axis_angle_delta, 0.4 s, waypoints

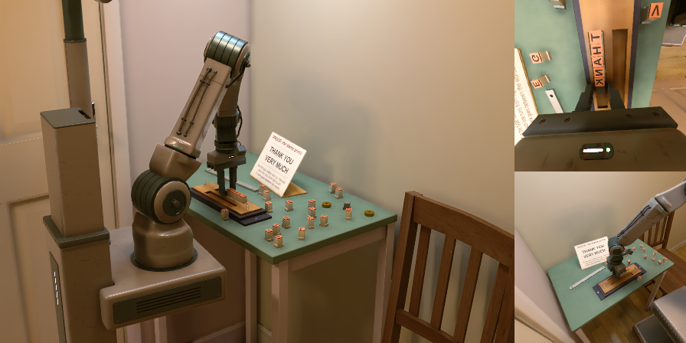R 382 311 42, 1 -1 -100, -99 -16 -1, 28. Base. Camera -496 -1549 843, 44 83 -34, 88 -47 0

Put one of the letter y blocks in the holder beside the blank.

position: 0.1 -0.2 2.2; rotation: -0.05 0.02 1.00 1.5
base: 0.0 0.0 0.0
